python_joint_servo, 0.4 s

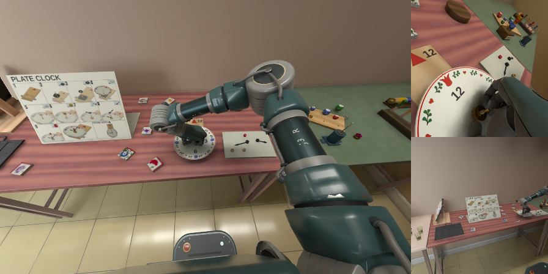R joints 97 5 -115 91 -96 100 -19, 500 12 33, 0 1 -100, 23 -97 -1, 17, tips 17 24 107, 17 69 108, 7 44 74, -10 40 66, -22 39 60. Torso joints 627. Base. Head -5 52. Camera 129 -7 542, 62 -5 -79, -8 -100 0
arm.servo_j([1.685, 0.095, -2.003, 1.585, -1.677, 1.749, -0.336])
arm.gripper.move(0.017)
arm.move_thumb(0.017, 0.024, 0.107)
arm.move_index(0.017, 0.069, 0.108)
arm.move_middle(0.007, 0.044, 0.074)
arm.move_ring(-0.010, 0.040, 0.066)
arm.move_little(-0.022, 0.039, 0.060)
torso.move(0.627)
base.move(0.000, 0.000, 0.000)
head.move(-0.082, 0.902)

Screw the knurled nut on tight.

arm.servo_j([1.754, 0.249, -2.070, 1.905, -2.073, 1.486, -0.827])
arm.move_index(0.016, 0.069, 0.108)
arm.move_ring(-0.009, 0.040, 0.066)
arm.move_little(-0.021, 0.039, 0.060)
